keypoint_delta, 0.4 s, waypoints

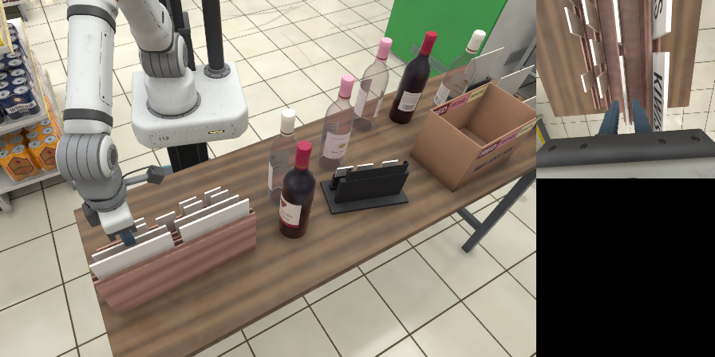R -262 641 383, 0 100 0, 48 0 -88, 20. Camera 822, 2 77 64, 100 -2 0

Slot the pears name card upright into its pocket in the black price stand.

R500532500
